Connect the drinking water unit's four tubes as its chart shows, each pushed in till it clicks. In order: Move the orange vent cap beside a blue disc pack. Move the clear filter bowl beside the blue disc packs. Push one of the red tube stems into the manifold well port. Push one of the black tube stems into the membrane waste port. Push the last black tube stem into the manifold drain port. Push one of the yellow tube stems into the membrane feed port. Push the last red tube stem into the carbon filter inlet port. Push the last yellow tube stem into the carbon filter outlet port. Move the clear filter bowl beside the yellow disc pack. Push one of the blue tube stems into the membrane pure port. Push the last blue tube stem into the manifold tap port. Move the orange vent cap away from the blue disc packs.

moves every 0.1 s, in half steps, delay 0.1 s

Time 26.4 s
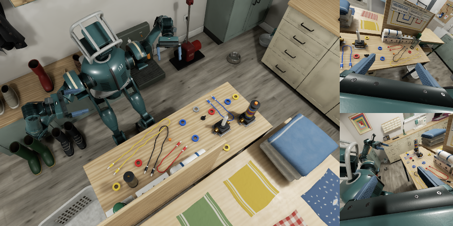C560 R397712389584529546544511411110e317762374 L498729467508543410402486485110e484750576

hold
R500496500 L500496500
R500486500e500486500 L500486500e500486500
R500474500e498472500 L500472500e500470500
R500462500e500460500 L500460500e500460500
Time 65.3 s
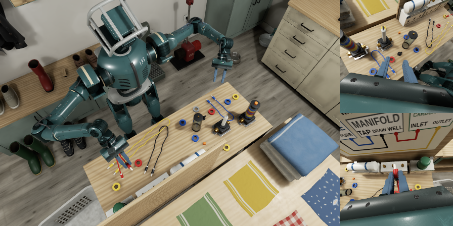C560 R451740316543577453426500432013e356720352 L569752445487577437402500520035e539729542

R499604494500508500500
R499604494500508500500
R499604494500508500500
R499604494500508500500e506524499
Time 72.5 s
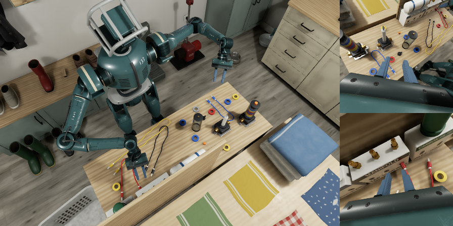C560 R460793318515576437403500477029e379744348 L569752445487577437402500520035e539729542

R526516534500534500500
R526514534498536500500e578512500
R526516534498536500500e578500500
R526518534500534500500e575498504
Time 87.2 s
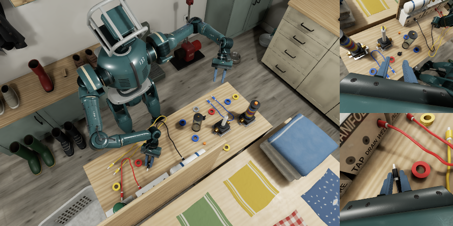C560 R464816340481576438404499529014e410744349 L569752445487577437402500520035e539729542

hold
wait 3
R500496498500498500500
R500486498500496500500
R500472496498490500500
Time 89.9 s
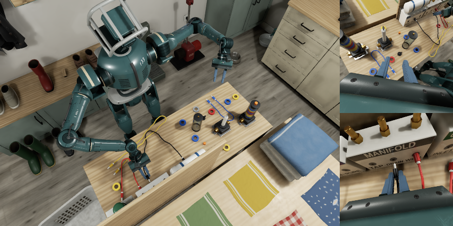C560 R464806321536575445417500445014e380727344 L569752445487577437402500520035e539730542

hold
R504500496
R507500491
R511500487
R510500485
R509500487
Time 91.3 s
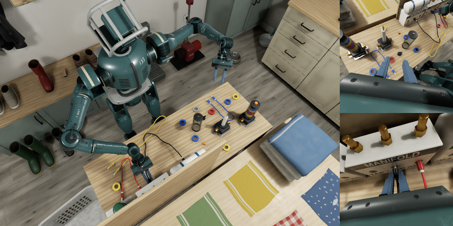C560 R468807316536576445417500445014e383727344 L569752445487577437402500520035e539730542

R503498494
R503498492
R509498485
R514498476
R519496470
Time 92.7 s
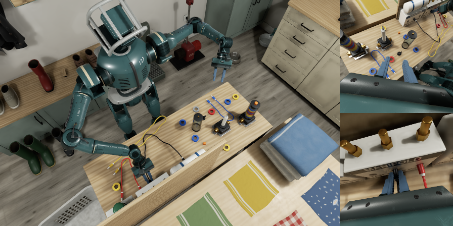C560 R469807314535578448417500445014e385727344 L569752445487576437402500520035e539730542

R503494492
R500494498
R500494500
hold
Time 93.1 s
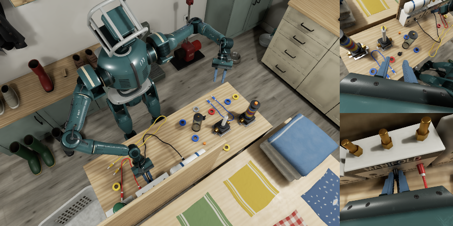C560 R469807314536575445417500445014e384728344 L569752445487577437402500520035e539730542

hold
R498496500
R496498502
R496498504
R494498505
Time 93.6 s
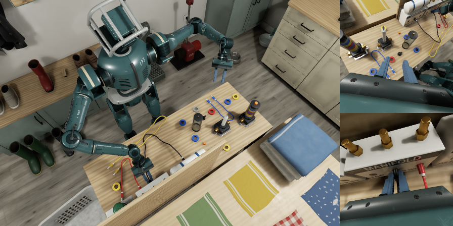C560 R469807314537575445417500444014e383728344 L569752445487577437402500520035e539730542

R495498507
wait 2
R496500502500500500516
R498500502
R498492504
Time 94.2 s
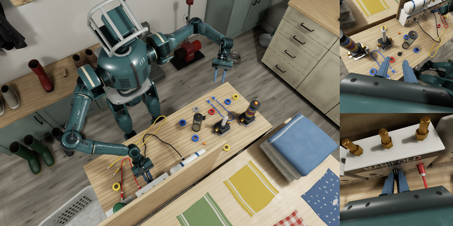C560 R469807314537575445417500444015e383729344 L569752445487577437402500520035e539730542

R496484504e498486500
R495470509e492474499 Le498498502
R491458511
R489452513
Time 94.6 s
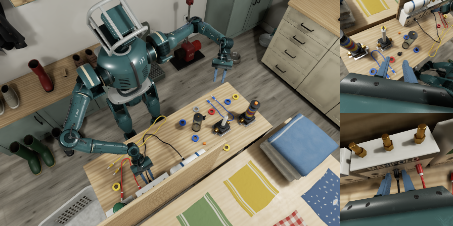C560 R468803316537574444417500444030e382725344 L569752445487577437402500520035e539729542

R493446513
R493454511
R495464509
R498480502
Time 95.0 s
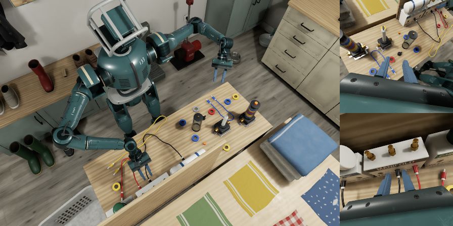C560 R466791318537574444417500445030e377720345 L569752445487577437402500520035e539729542

hold
R500500500
hold
R498500500500502500500
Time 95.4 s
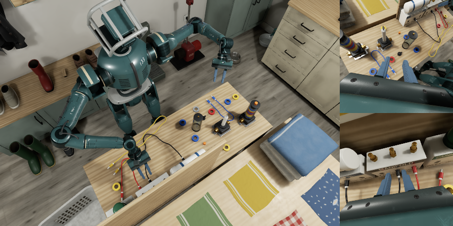C560 R466789319537575444417500444030e377719345 L569752445487577437402500520035e539729542

R490502501500508500500
R480506504502516500500
R469508507502524500500e498502500
R461510510502530500500e500502500
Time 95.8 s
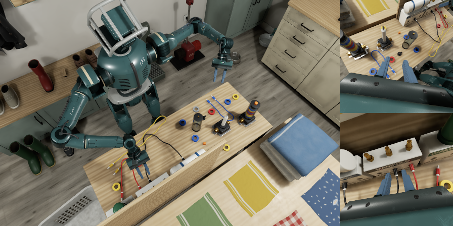C560 R462790320530575441411500454030e376720345 L569752445487577437402500520035e539729542

R457510510502534500500
R453510511502536500500
R453510511502536500500
R455510513502534500500
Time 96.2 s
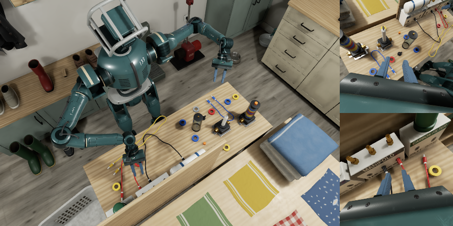C560 R453792322516576437403501476030e376721345 L569752445487577437402500520035e539729542

R455510513502534500500
R455510513502534500500
R453512513502536502500e504506500
R453510513502536502500e504504500
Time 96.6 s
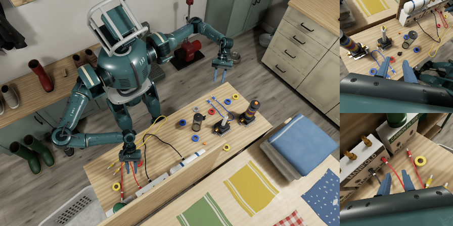C560 R442795325497577436400501506030e375724345 L569752445487577437402500520035e539729542

R455510515502534500500e496506500
R453512515502534500500e494506501
R455510515502536500500
R455510515502536500500
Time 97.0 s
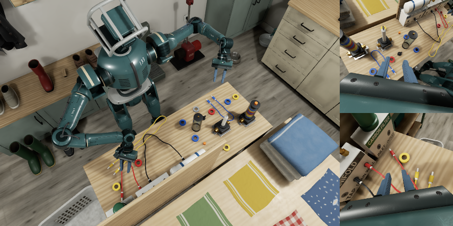C560 R432797328480578440405501532030e375726345 L569752445487577437402500520035e539730542

R455512515502534500500
R457516514502534500500
R461524514502532500500
R467532511502528500500
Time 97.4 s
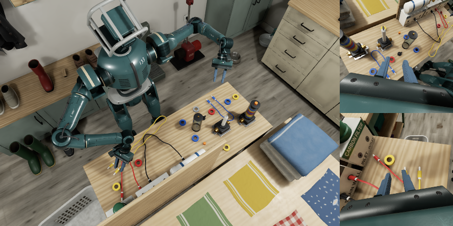C560 R423800331468578447415501553030e373728346 L569752445487577437402500520035e539729542

R475534509502522500500
R483530506502516500500
R492518503500508500500
hold
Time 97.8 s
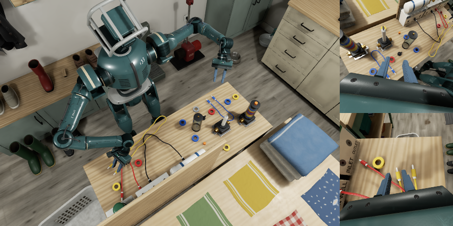C560 R418806333460579454424500565030e373732346 L569752445487577437402500520035e539729542

R500500500500500500500
R500500500
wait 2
R496512496500496500500
R491526493500494500500
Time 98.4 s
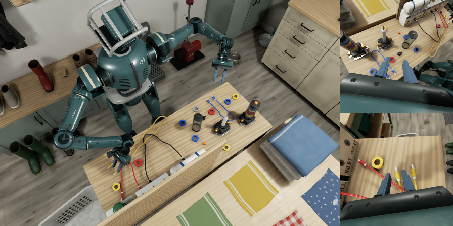C560 R418808332460579453424500564030e373732346 L569752445487577437402500520035e539729542

R491534493500494500500
R494536497
R500528502500498500500
R505520506
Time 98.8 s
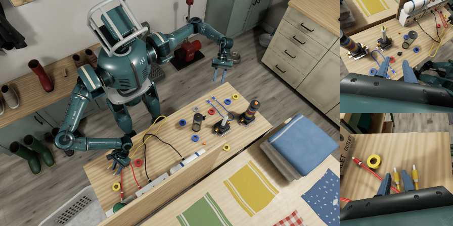C560 R417815332462579452422500562030e373735347 L569752445487577437402500520035e539729542

R507512507e512500497
R509504509
hold
hold
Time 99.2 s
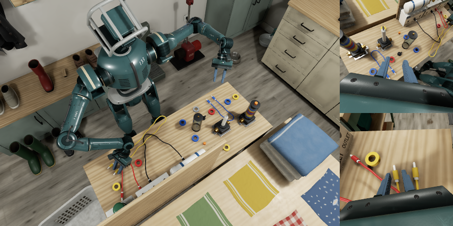C560 R417816332461578451422500562030e375736346 L569752445487577437402500520035e539729542

hold
R505504506502500498470
hold
hold
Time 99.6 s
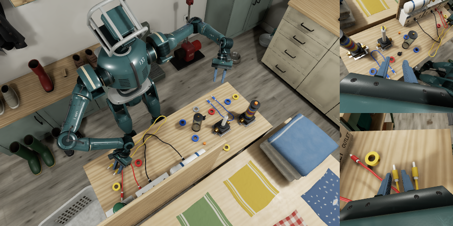C560 R417816333460578452422499562023e375736346 L569752445487577437402500520035e539729542

hold
hold
hold
hold
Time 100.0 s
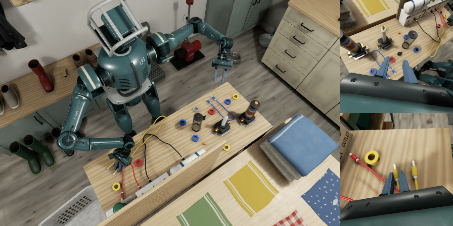C560 R418816333461578452422499562014e375736346 L569752445487577437402500520035e539729542

hold
R502502500
R498490504
R493476511
R488454519
R487440528498500502500
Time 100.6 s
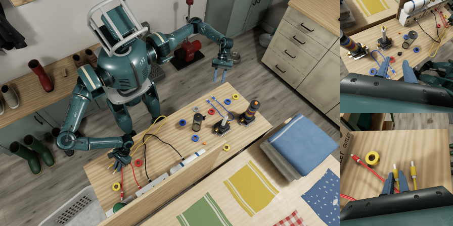C560 R417813334462579452422500562014e373735347 L569752445487577437402500520035e539729542

R495426531498496502500
R509418533500490502500
R529414527500486502500e513462493
R546414521500482500500
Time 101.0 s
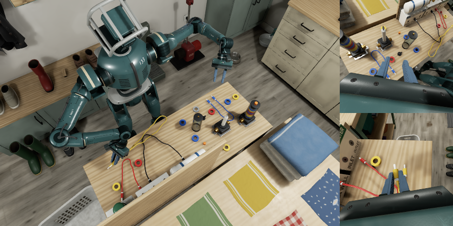C560 R417795342464578449418500558014e371727346 L569752445487577437402500520035e539729542

R562418516500478500500e547454487
R572424513500476500500e563432489
R579430508500476500500e570412495
R585434507500476500500e573404505
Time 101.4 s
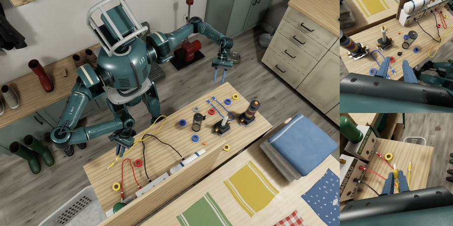C560 R431778345473578444410500543014e383712344 L569753445487577437402500520035e539729542

R585434507500474500500e568416513
R585434507500474500500e556438514
R587440509500474500500
R590448511500474500500
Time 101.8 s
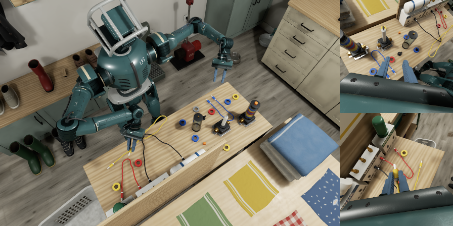C560 R450763346484578439403500525014e397698347 L569752445487577437402500520035e539729542

R594462516500472498500
R597478522500470498500
R601492526500468500500
R606502529500468500500
